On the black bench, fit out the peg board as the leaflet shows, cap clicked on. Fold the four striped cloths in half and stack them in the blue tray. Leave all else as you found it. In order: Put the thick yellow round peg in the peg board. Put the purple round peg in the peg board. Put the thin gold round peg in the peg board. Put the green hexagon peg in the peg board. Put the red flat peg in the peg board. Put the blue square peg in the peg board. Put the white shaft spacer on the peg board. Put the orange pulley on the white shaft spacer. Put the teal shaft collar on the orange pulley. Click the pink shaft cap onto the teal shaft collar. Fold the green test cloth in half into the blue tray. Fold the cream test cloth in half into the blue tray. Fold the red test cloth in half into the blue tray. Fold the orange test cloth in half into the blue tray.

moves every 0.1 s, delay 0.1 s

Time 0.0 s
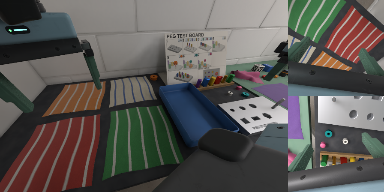C541 R636555344500600499417500444110e633505267 L462535287500600499417499445110e410501233 E467541

hold
E490498
E466494
E438489
E421487
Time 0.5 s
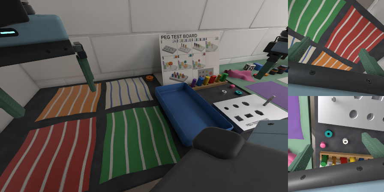C540 R622556358500600499424500435110e628505281 L456536282500600499423499436110e410501223 E460540

E428488
E453492
hold
hold
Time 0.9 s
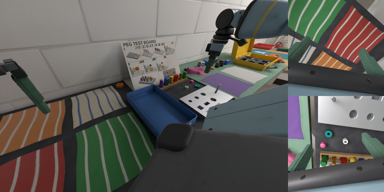C537 R587557384500600499442500419110e611506311 L443537269500600499441499419110e414502201 E446537

hold
hold
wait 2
R499500501500499500460
R497500501500497500460
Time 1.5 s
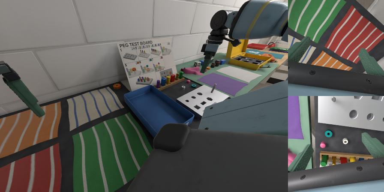C537 R585557385500600499443500418109e610506312 L443537269500600499442499419110e414502200 E446537

R494501502500495500460
R491501503500492500460
R488501505500489500473
R485502507500487500500
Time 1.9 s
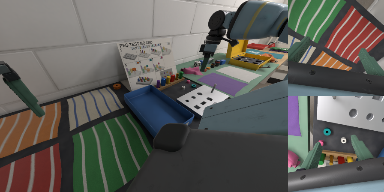C537 R582557386500600499451499413052e609507314 L443537269500600499442499419110e414502200 E446537

R484502507500485500500
R483502507500484500500
R482502507500484500500
R481502508500484500500
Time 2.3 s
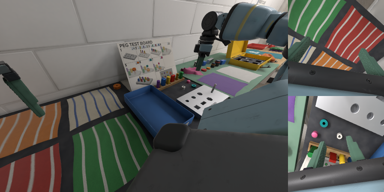C537 R575558389500600499471499404046e607510320 L443537269500600499442499419110e414502200 E446537

R482502508501484500500
R482502507501484500500
R482502507500484500500
R482502508500484500500
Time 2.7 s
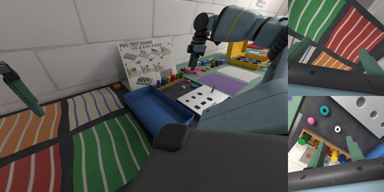C537 R567559392500600500495500400046e603513325 L443537269500600499442499419110e414502200 E446537

R482502508500484500500
R482502507500483500500
R482502507500483500500
R481504507500484500500
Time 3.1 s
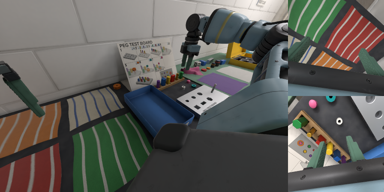C537 R560560395500600499520499402046e599516331 L443537269500600499442499419110e414502200 E446537

R481506508501484500500
R479509509501484501500
R477513509500485501500
R476517510500486500500
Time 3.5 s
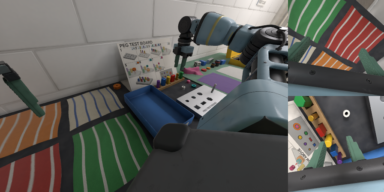C537 R551563398500600500542500409046e593519336 L443537269500600499442499419110e414502200 E446537

R479516509500488500500
R483514507500490500500
R488509504501494500500
R493505502501497500500
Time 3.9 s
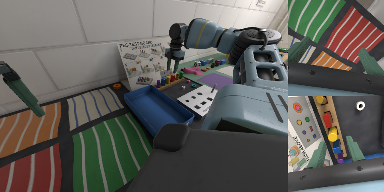C537 R543569402500600499557499418046e587519339 L443537269500600499442499419110e414502200 E446537

R497502501
R499501501500499501500
hold
hold
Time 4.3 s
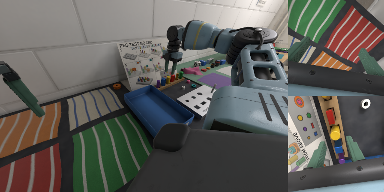C537 R542570402500600500559500419046e587519339 L443537269500600499442499419110e414502200 E446537

R500502500
R501506500
R501512501
R501515502
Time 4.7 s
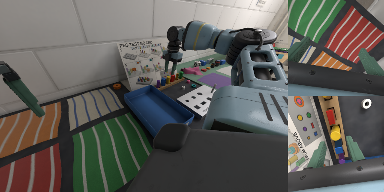C537 R542572402500600500559500419046e587521340 L443537269500600499442499419110e414502200 E446537

R501517501
R500518501
R500518500
R500517500
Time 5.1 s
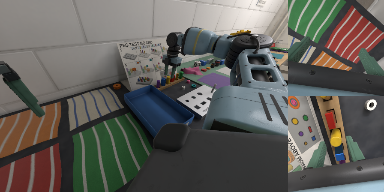C537 R542579403500600500559500419046e588524341 L443537269500600499442499419110e414502200 E446537

R500512500e500502501
R500508500
hold
hold
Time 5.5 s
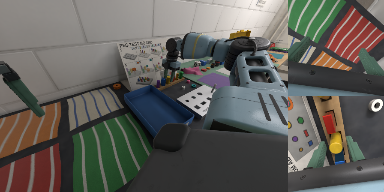C537 R542584403500600500559500419046e588525341 L443537269500600499442499419110e414502200 E446537

hold
R500500500500500500460
R500500500500500500460
R500500500500500500461
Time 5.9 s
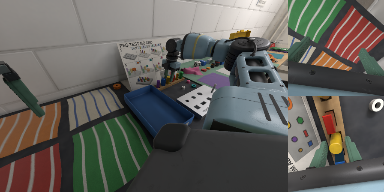C537 R542584403500600500559500419026e588525341 L443537269500600499442499419110e414502200 E446537

hold
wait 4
R500497500
R500492500
R500485500
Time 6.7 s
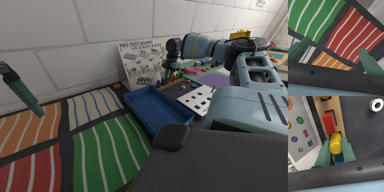C537 R542583403500600500559500419025e588525341 L443537269500600499442499419110e414502200 E446537

R500480500
R501478499
R502478498
R505478495
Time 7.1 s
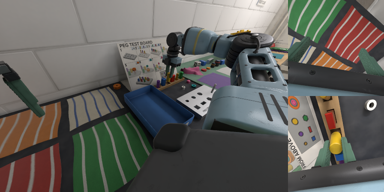C537 R543575402500600500559500419025e588521340 L443537269500600499442499419110e414502200 E446537

R510481491
R516488487500501499500e517498489
R520495483e521498486
R523497480e524497482
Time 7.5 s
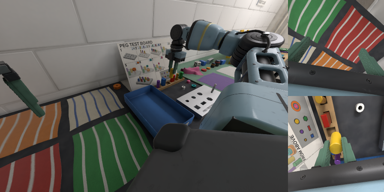C537 R547568398500600501558500419025e595520335 L443537269500600499442499419110e414503200 E446537

R526499477499501500500e525492477
R529499474e526486472
R531500472499501500500e525482468
R532501471
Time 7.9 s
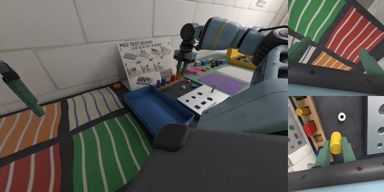C537 R558568388500600500558500418025e606515324 L443537269500600499442500419110e414502200 E446537

R533501470500501500500
R532500471500501500500
R530500472
R527500475499501499500
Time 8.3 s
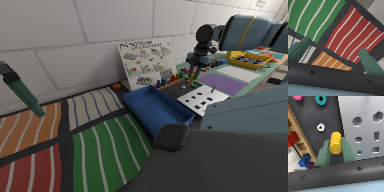C537 R572568376500600501557501418025e615510308 L443537269500600499442500419110e414503200 E446537

R523501479
R517504484
R511509490
R505512496
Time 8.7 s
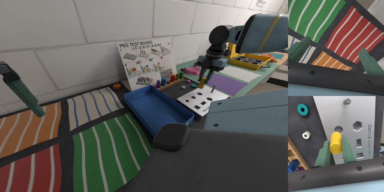C537 R581569367501600500556500417025e619509299 L443537269500600499442500419110e414503200 E446537

R502511499
R500508500
R500504500
hold
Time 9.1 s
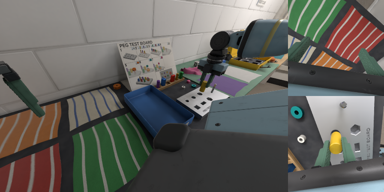C537 R582574367501600500556499417025e620510299 L443537269500600499442499419110e414503200 E446537

R500500500
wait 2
R499502500
R498505500501500501500
R498507500
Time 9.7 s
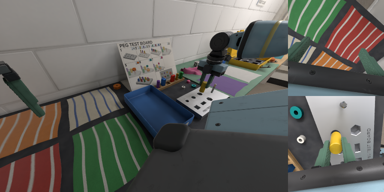C537 R582574367501600500556500417025e620510299 L443537269500600499442499419110e414502200 E446537

R498507500
R498508500
R499508500501500500500
R500508500
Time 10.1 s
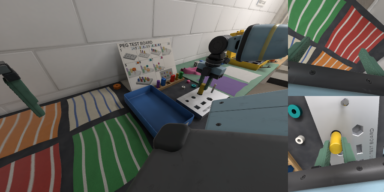C537 R581578367500600501556501417025e620511300 L443537269500600499442499419110e414502200 E446537

R501508500
R500508500
R499508500
R500507500
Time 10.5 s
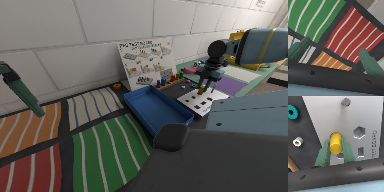C537 R581581367500600502556501417025e620512300 L443537269500600499442499419110e414502200 E446537

R500506500
hold
R500501500
hold
hold
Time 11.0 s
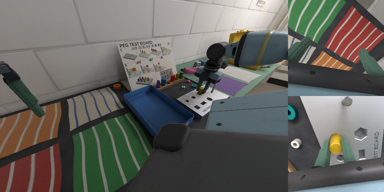C537 R581583367500600502556501417025e620512300 L443537269500600499442499419110e414503200 E446537

R500501500500500500517
hold
hold
hold
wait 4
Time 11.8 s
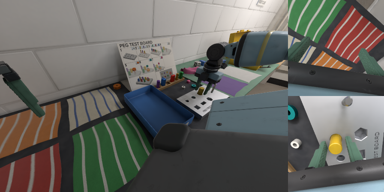C537 R581583367500600502556501417042e620512300 L443537269500600499442499419110e414503200 E446537

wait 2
R500496500
R500492500
R500484500
R500478500
R499474500
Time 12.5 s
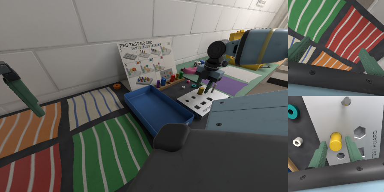C537 R581578367500600502556501417042e620511299 L443537269500600499442499419110e414502200 E446537

R497474501
R489478505
R479484509
R468493513499500500500
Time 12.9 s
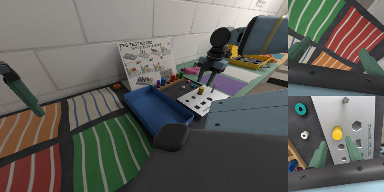C537 R577568368500600502556502417042e618509302 L443537269500600499442499419110e414503200 E446537

R461498515
R458501516499499500500
R458501517
R458502517
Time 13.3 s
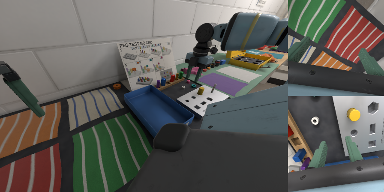C537 R561567374500600500557500418042e610511317 L443537269500600499442499419110e414502200 E446537

R458501517
R458501517500499500500
R459501516
R464501514e475512525
